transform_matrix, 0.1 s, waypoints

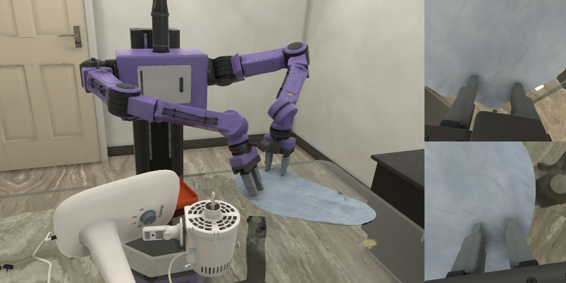R 563 200 768, 33 29 -90, 66 -75 0, 29. L 452 322 764, 0 0 -100, -76 -64 0, 46. Camera 1363 -193 1300, -88 27 -40, 28 96 3
right matrix: 0.671 0.663 0.331 0.563 0.595 -0.748 0.293 0.200 0.442 0.001 -0.897 0.768; gripper: 0.029
left matrix: 0.645 -0.764 0.001 0.452 -0.764 -0.645 0.003 0.322 -0.002 -0.003 -1.000 0.764; gripper: 0.046

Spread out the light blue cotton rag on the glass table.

right matrix: 0.672 0.663 0.329 0.561 0.597 -0.749 0.288 0.198 0.437 0.002 -0.899 0.766
left matrix: 0.651 -0.759 -0.003 0.452 -0.759 -0.651 0.001 0.322 -0.003 0.001 -1.000 0.762; gripper: 0.047
